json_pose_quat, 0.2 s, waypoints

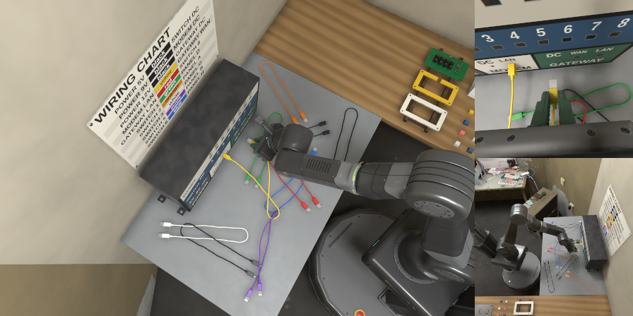R 672 144 857, 49 13 -86, 25 -97 0, 12. Base. Camera 436 434 1878, 23 -20 -95, -68 -73 -1
{"arm": {"position": [0.672, 0.144, 0.857], "rotation": [0.034, -0.957, -0.120, -0.261], "gripper": 0.012}, "base": [0.000, 0.000, 0.000]}

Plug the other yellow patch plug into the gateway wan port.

{"arm": {"position": [0.689, 0.106, 0.850], "rotation": [0.035, -0.957, -0.126, -0.260], "gripper": 0.000}}
